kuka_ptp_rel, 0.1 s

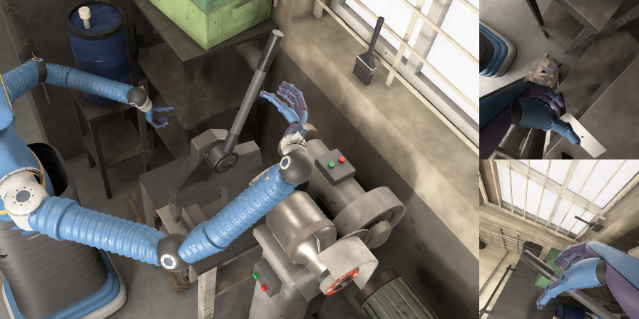R joints 96 54 -32 58 -51 79 -106, 708 -545 1725, -12 96 27, 95 20 -26, 68, tips 15 0 143, 23 83 142, 6 83 142, -10 84 137. L joints 43 48 -60 107 -139 71 45, 758 262 802, 88 -12 -45, 45 -5 89, 62, tips 15 -2 143, 23 -80 142, 6 -80 142, -10 -80 137. Torso joints 421. Camera 23 -1347 2801, 36 48 -80, 85 -52 6

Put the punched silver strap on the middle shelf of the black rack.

R: GRIP(69.0)
L: PTP_REL {A1 0.67, A2 -1.11, A3 0.12, A4 -0.81, A5 0.99, A6 2.88, A7 1.78}
L: GRIP(62.0)
